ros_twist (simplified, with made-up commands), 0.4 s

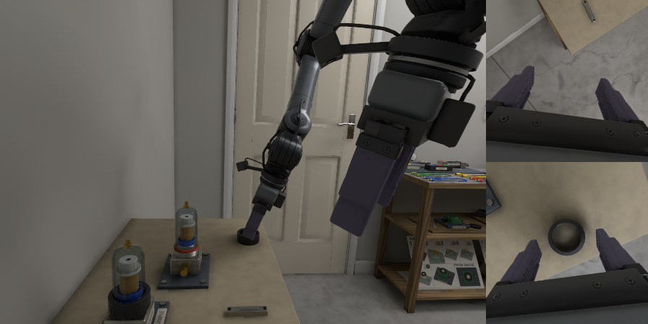R 261 -311 43, 33 -10 -94, -28 -96 0, 83. L 202 116 253, 19 -17 -97, -67 -74 0, 94. Base. Camera 353 384 344, -9 -98 -19, -100 8 4

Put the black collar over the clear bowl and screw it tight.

right_twist: {linear: {x: 0.001, y: 0.001, z: -0.050}, angular: {x: 0.00, y: 0.00, z: -0.02}}
right_gripper: {position: 0.051}
left_twist: {linear: {x: 0.000, y: 0.000, z: 0.000}, angular: {x: 0.00, y: 0.00, z: 0.00}}
left_gripper: {position: 0.094}
cmd_vel: {linear: {x: 0.000, y: 0.000}, angular: {z: 0.000}}
